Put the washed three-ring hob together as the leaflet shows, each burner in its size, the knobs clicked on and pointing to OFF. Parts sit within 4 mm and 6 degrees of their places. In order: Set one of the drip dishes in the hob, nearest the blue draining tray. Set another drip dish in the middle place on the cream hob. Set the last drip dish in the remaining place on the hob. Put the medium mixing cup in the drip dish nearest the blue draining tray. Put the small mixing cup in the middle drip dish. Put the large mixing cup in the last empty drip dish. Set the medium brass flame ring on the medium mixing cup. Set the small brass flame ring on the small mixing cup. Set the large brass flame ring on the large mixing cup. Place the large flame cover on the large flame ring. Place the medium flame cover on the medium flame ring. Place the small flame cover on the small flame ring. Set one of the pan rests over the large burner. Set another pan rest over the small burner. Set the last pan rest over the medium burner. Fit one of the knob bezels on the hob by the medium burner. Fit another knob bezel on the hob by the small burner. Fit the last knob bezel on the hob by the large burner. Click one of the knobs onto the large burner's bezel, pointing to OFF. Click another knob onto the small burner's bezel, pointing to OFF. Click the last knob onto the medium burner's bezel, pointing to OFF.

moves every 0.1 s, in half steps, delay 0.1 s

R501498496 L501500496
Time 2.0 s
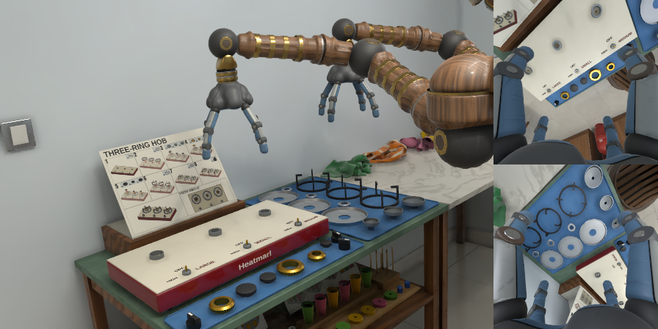C515 R584574689500600500434500425195t500390679i609500679m500609679r391500679e685526703 L485574595500600500566500575195t500610679i610500679m500390679r390500679e586523609

R503498497
R504498498 L500498497 B501501500
R506498499 B501502501
R508498499 B502503502
R513498500 B502503502
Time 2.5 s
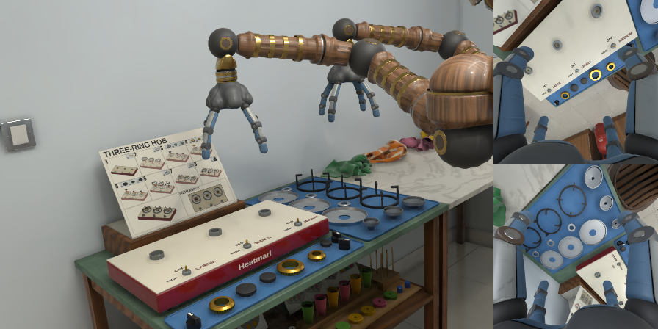C515 R584574689500600500434500425195t500390679i609500679m500609679r391500679e685526703 L484574595500600500566500575195t500610679i610500679m500390679r390500679e586523608

R514498501500502500500 B503504502
R519498502 B504505503
R522498505 B504506503
R523498506500502500500 B504507503
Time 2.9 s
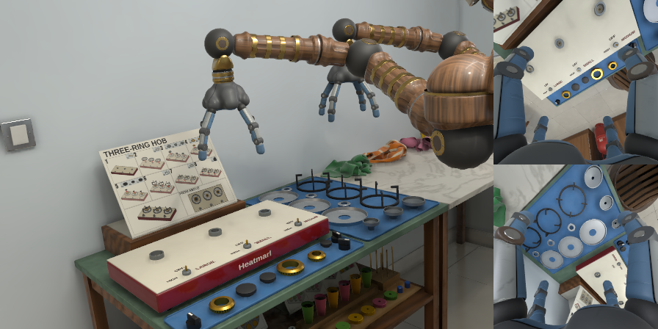C515 R584574689500600500434500425195t500390679i609500679m500609679r391500679e685527703 L482574593500600500566500576195t500610679i610500679m500390679r390500679e583523607

R526498503 B505508504
R530498504e523500501 B506508505
R531498507501502498500 B506508505
R534498509 B506509505
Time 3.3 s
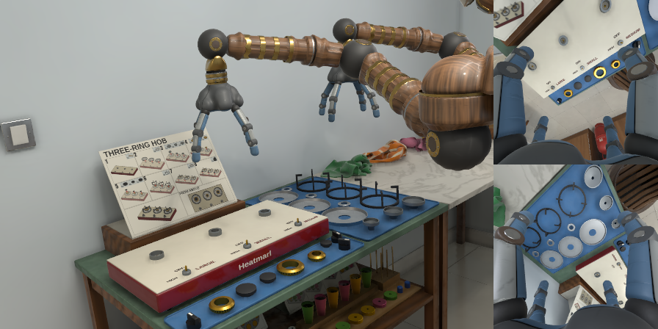C515 R584574689499600500434499425195t500390679i609500679m500609679r391500679e686527703 L477574589500600500565500576195t500610679i610500679m500390679r390500679e578523605

R536498509500502500500 B507510505
R538498510 B508511505
R538498510500502500500e533504498 B508512506
R541498510500504500500e535504498 B508512507
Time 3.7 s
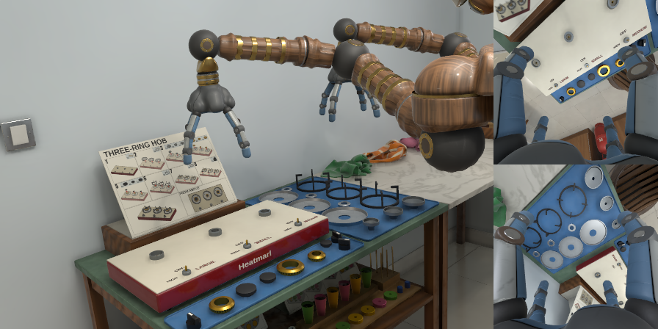C515 R585574689499600500434500425195t500390679i609500679m500609679r391500679e686528702 L471574585500600500563500577195t500610679i610500679m500390679r390500679e572523603

R544496510e535504498 B508512507
R545498511501502498500 B508512507
R547498512500504497500 B509513507
R547498512498504499500 B509513507
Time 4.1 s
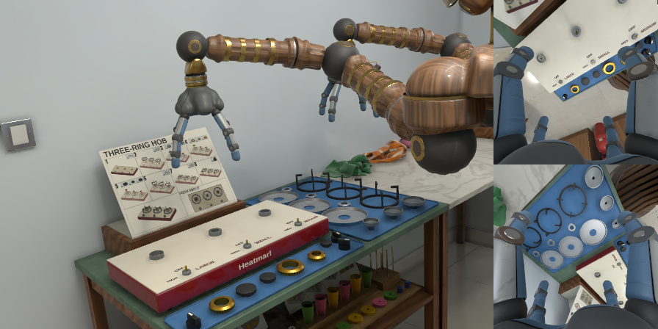C515 R585574689499600500434500425195t500390679i609500679m500609679r391500679e686529700 L464574579500600500562500579195t500610679i610500679m500390679r390500679e565523599

R545498514 B509514507
R548498514500502500500e542506493 B509514507
R550498512501504498500e543502491 B510514507
R550498512501504498500e542508493 B510514508
